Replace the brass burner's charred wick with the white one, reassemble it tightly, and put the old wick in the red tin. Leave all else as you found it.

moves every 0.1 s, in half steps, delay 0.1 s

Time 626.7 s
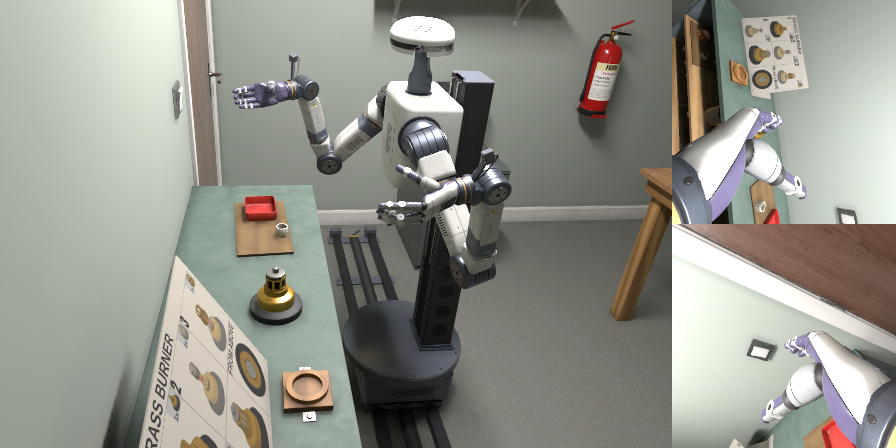C530 R442616653476482405405522521096t515488623i521606624m504606625r487607622l472604602e502695719 L537624507406486531534458584096t515512623i521394624m504394625r487393622l472396602e600697545

hold
Lm500502500
Li498500500m500519499r500511501l500502501
Li496500500m500544485r500542494l502524507
Li495500500m501556462r502564467l506554496
Lm502543456r503553448l507562468
Li498500500m502519468r502524454l504539454
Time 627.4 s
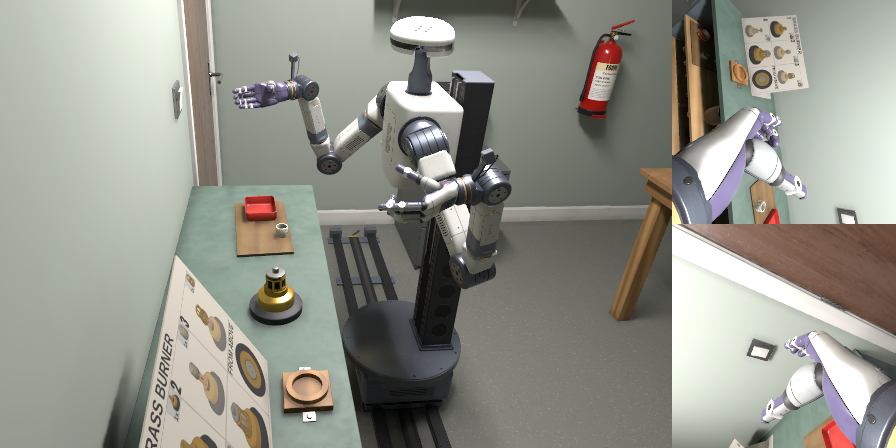C530 R442616653476482405405522521096t515488623i521606624m504606625r487607622l472604602e502695719 L537624507406486531534458584073t515512623i516395624m505452592r489456593l477449599e600697545

Lr501504475l502513462
Lm501501494l500499484
Lm500500495r500500498l501500495
Lr500500498
Ri501500500r500489501l500498501 Ll500500498
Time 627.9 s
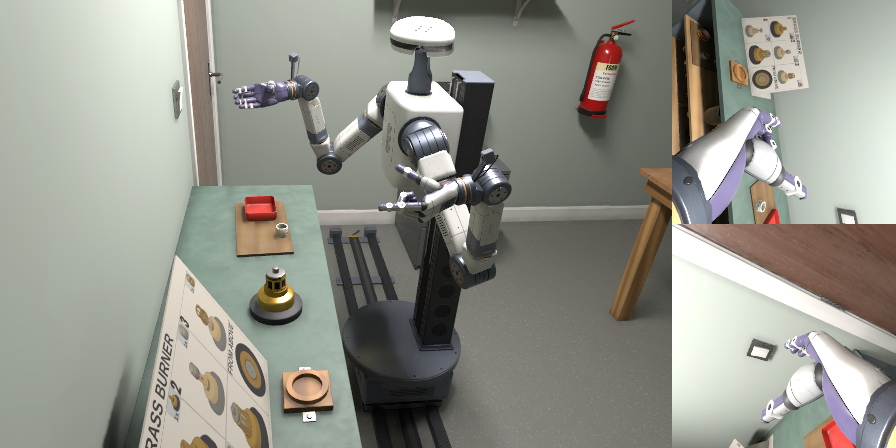C530 R442616653476482405405522521096t515488623i521606624m504606625r487607622l472604602e502695719 L537624507406486531534458584072t515512623i516395624m506456576r490460568l479461561e600697545

Ri502500500m501500500r500458494l502476507 Ll500500499
Rm502500500r502436467l506446496
Rm502500500r503448447l507438468
Ri501500500r502476454l504461454
Rr501496475l502487462
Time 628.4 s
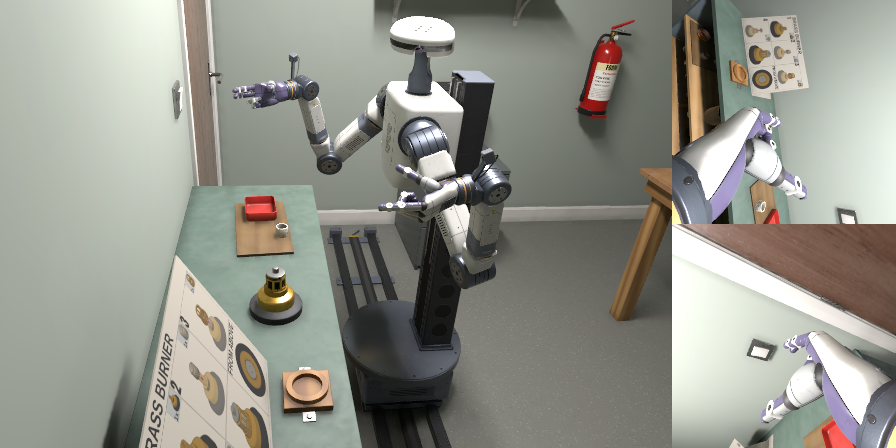C530 R442616653476482405405522521096t515488623i523606624m506606625r490540581l478542588e502695719 L537624507406486531534458584072t515512623i516395624m506456574r490460566l478461560e600697545

Rr500500493l500501483
hold
Rr500500498
R499504504502502504500l501500499e503498517
R495510511509504508500e509496540
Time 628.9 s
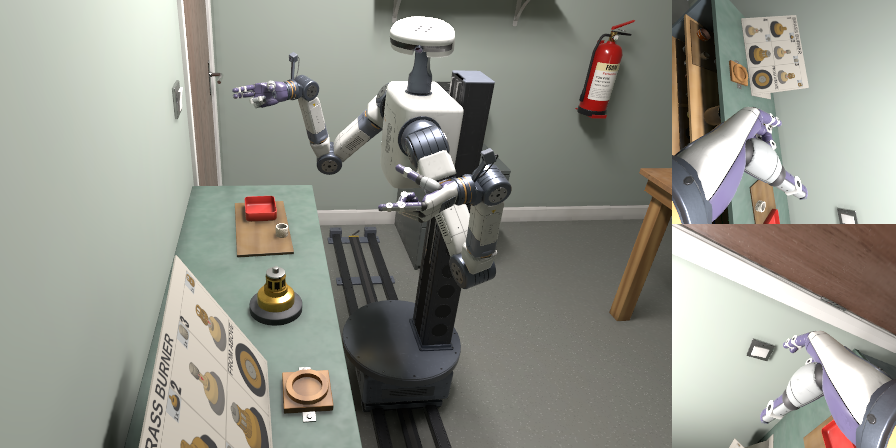C530 R442616653476483405404521521096t515488623i524605624m506606625r490540567l478539561e502695719 L537624507406486531534458584072t515512623i516395624m506456574r490460566l478461560e600697545

R493518517514506514500e517490562
R494524523519506518500e524486579
R498530525523504520500e531478590
R501532524524504521500e535470595
R502534523524502521500e537464592
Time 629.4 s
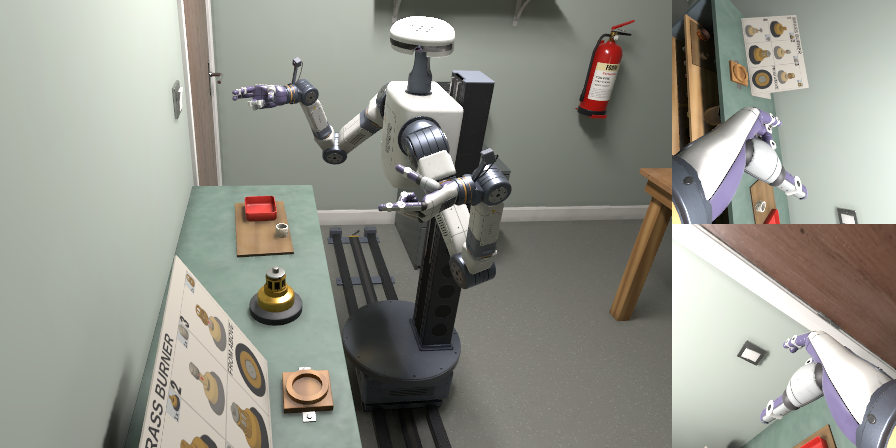C530 R441623659472496404404500528096t515488623i524605624m506606625r490540566l479539560e509690741 L537624507406486531534458584072t515512623i516395624m506456574r490460566l478461560e600697545

R506534521524500518500e536462584
R505530518519498515500e531464569
R506522513515498510500e524470550
R503514507510500507500e514480529
hold
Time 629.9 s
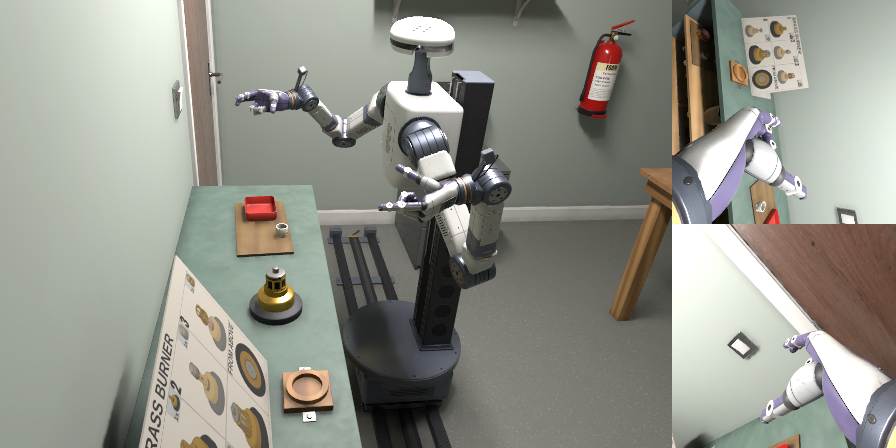C530 R442630663473508404405485526096t515488623i524605624m506606625r490540566l479539560e516683755 L537624507406486531534458584072t515512623i516395624m506456574r490460566l478461560e600697545

R500502500
hold
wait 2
R499502497501500498500
R496506495505500496500
R492508490509500494500
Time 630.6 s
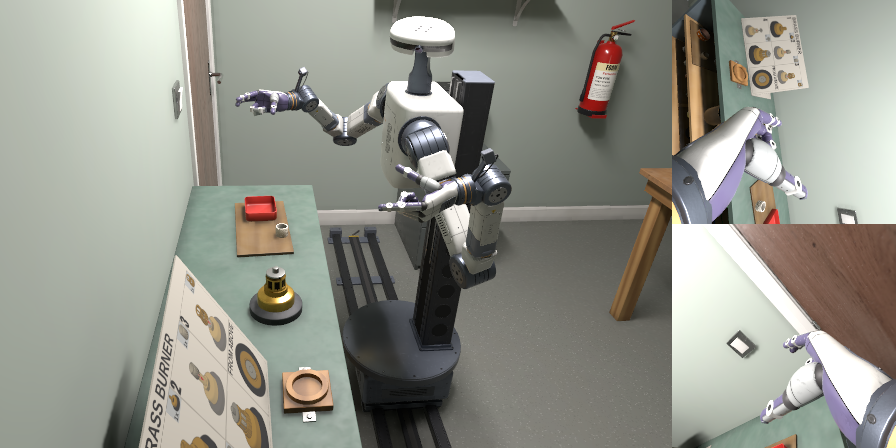C530 R442631662472510404405484526096t515488623i524605624m506606625r490540566l479539560e516681757 L537624507406486531534458584072t515512623i516395624m506456574r490460566l478461560e600697545

R489512488513500492500e477474506
R484518487515502488500e474464509
R482524491519504486500e472458510
R480526494523506487500e469454511
R478530500527508484500e468446512
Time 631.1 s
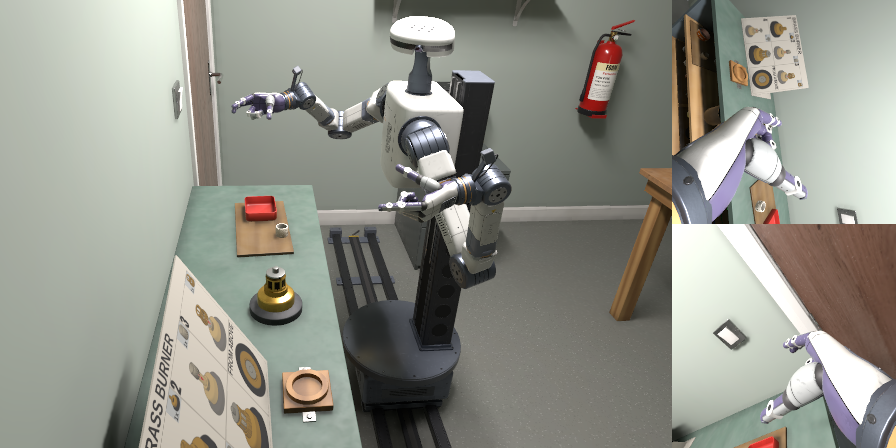C530 R438636660473525407404490526096t515488623i524605624m506606625r490540566l479539560e509672759 L537624507406486531534458584072t515512623i516395624m506456574r490460566l478461560e600697545

R474532509531512482500e468438512
R471532522534516482500e471434514
R468532537535520483500e475430512
R470530552535524483500e483428515
R470526567534528482500e489428517
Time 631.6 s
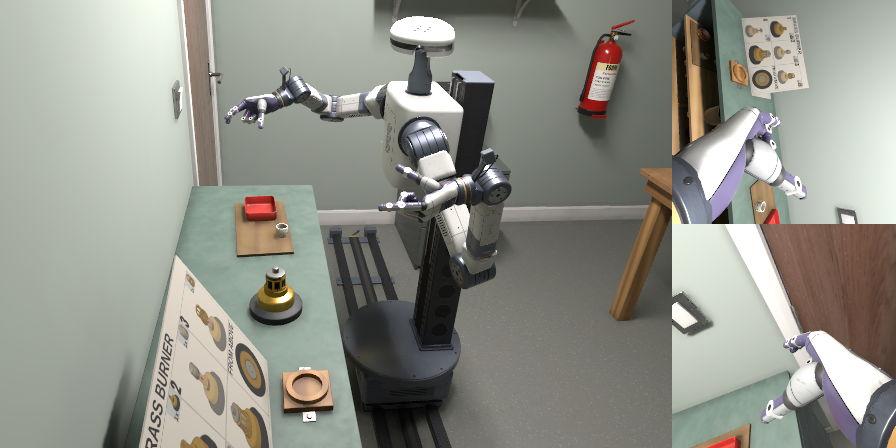C530 R431646666467555423407496538096t515488623i524605624m506606625r490540566l479539560e502654762 L537624507406486531534458584072t515512623i516395624m506456574r490460566l478461560e600697545

R473518580534532482500e493430514
R475512592534534484500e501430517
R481506600532536485500e506432516
R488500605529538486500e511440517
R494494607526540486500e512444515
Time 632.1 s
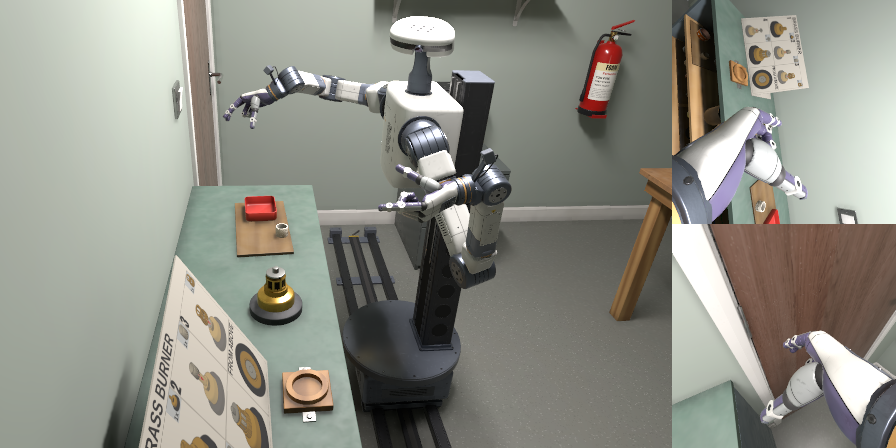C530 R425651688459577452420496560096t515488623i524605624m506606625r490540566l479539560e502640766 L537624507406486531534458584072t515512623i516395624m506456574r490460566l478461560e600697545

R501492604523538487500e516452513 Le503500499
R506488600519536489500e518460512
R511488589517532489500e520462513
R513488578513530492500e518472512
R513488564512526493500e513482509
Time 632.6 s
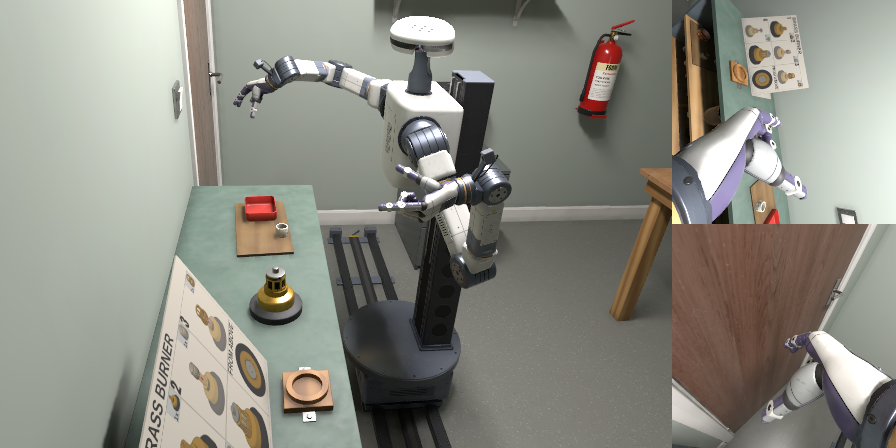C530 R425649716457589482444490582096t515488623i524605624m506606625r490540566l479539560e507627770 L537624507406486531534458584072t515512623i516395624m506456574r490460566l478461560e601697545

R513490549509520494500e509480504
R510494535506514494500
R506496523504508498500
R503498509501504498500
hold
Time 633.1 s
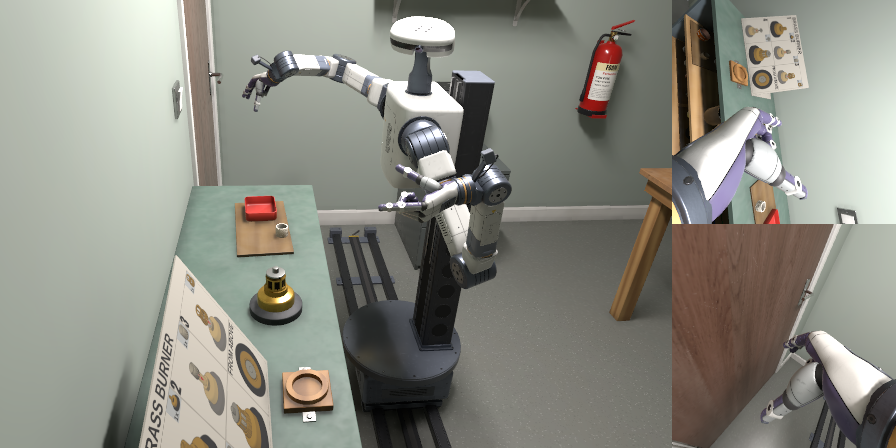C530 R428647729459591495458486589096t515488623i524605624m506606625r490540566l479539560e510624772 L537624507406486531534458584072t515512623i516395624m506456574r490460566l478461560e601697545

R500500500500500500500
hold
hold
B500503501
B500509502
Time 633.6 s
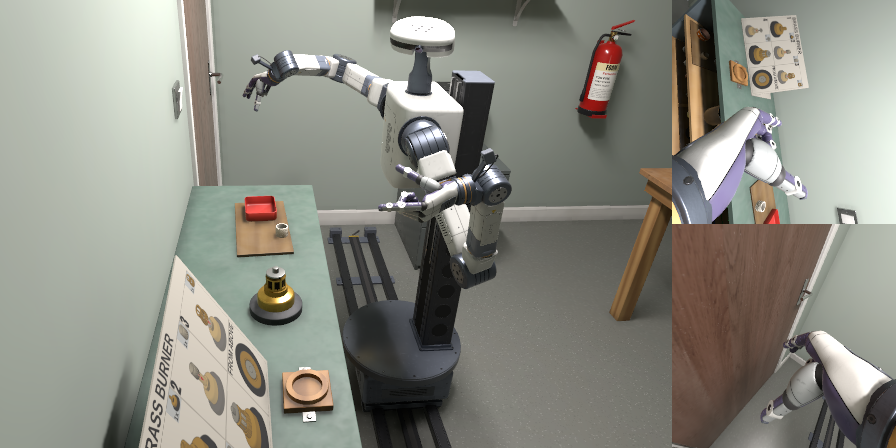C530 R429647729460591495458486590096t515488623i524605624m506606625r490540566l479539560e510624772 L537624507406486531534458584072t515512623i516395624m506456574r490460566l478461560e601697545

R499500497 B500517503
B500525505
B500533507
R501498496 B500539509
B500545510
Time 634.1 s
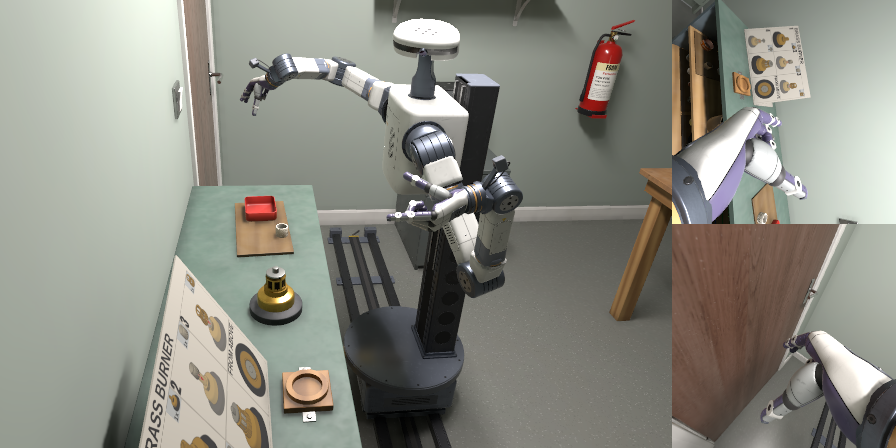C530 R428647714460591494456486589096t515488623i524605624m506606625r490540566l479539560e509624761 L541624494405486530532459585072t515512623i516395624m506456574r490460566l478461560e604697535

B500551511
B501556511
B502561513
B502566514
B503568514
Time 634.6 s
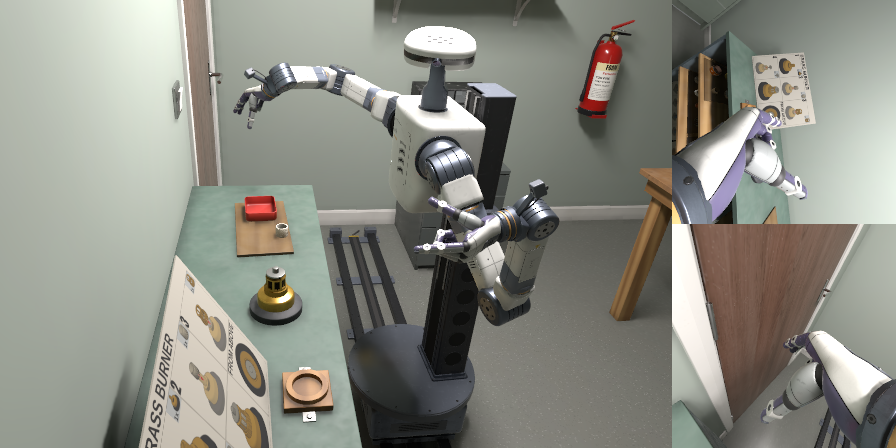C530 R429647673460591492452486587096t515488623i524605624m506606625r490540566l479539560e508624721 L552624459404487525528458586072t515512623i516395624m506456574r490460566l478461560e614697501

B504570515
B505571515
B506571515
B506571515
B507570515
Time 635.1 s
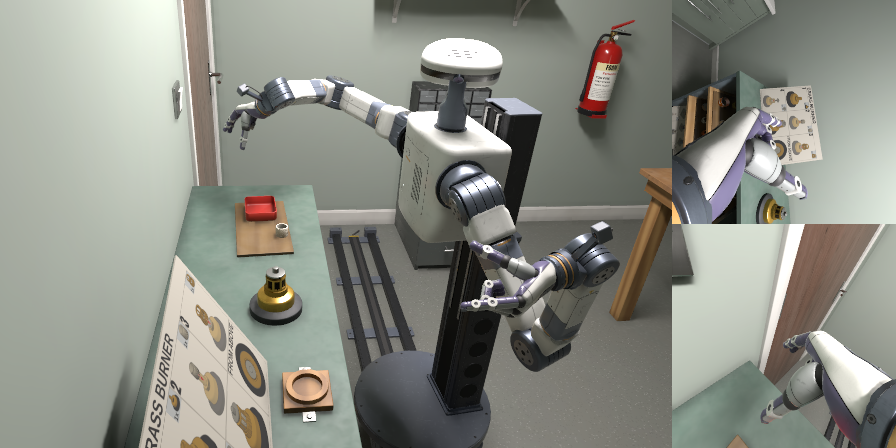C530 R430647631461591490448486584096t515488623i524605624m506606625r490540566l479539560e506624687 L564624423403487520524458588072t515512623i516395624m506456574r490460566l478461560e622697472

B508567515
B508564514
B508561513
B508556512
B509552511
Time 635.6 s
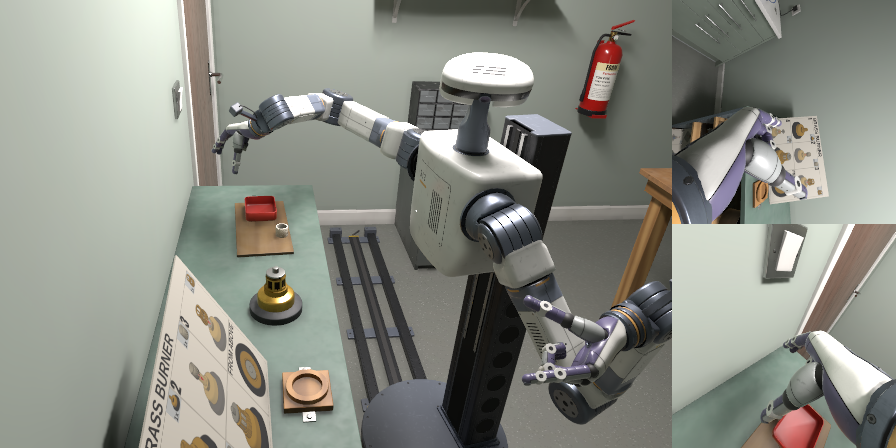C530 R431647587461591488443486581096t515488623i524605624m506606625r490540566l479539560e504624647 L576624387402486515519458589072t515512623i516395624m506456574r490460566l478461560e632697438

B508545510
B506539509
B506532507
B505525505
B503518504
